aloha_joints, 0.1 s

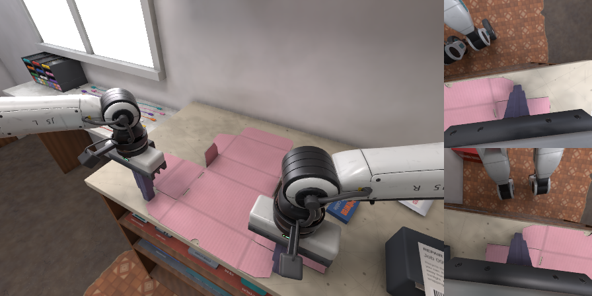R joints 99 20 -108 115 -87 75 -72, 348 -52 12, -1 -4 -100, 27 96 -4, 0. L joints 94 57 -103 106 -92 81 -147, 446 288 13, 1 3 -100, 28 96 3, 0. Torso joints 291. Base. Camera 152 20 469, 74 18 -65, 23 -97 0
[1.644, 0.995, -1.805, 1.856, -1.609, 1.409, -2.561, 0.00, 1.736, 0.352, -1.885, 2.002, -1.522, 1.309, -1.249, 0.00, 0.291, 0.000, 0.000, 0.000]

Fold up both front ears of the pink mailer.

[1.655, 0.992, -1.793, 1.860, -1.584, 1.422, -2.558, 0.00, 1.747, 0.353, -1.868, 2.003, -1.511, 1.309, -1.251, 0.00, 0.291, 0.000, 0.000, 0.000]
